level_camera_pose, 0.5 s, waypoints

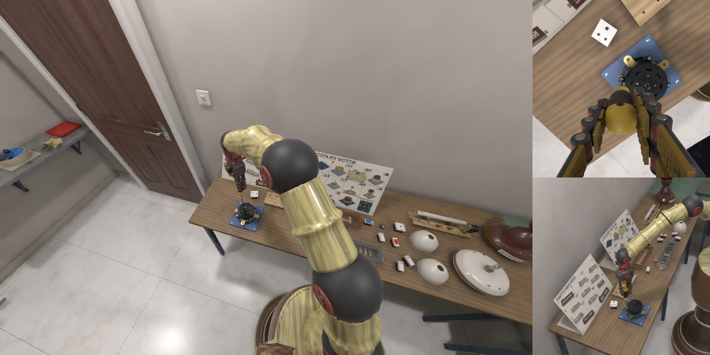R -134 720 552, 1 100 0, 60 -1 -80, 31. Base. Camera 958, 0 77 64, 100 0 0
R467680388501600500560499420031 B500500500

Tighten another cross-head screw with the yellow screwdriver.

R466681388500600500574500433022
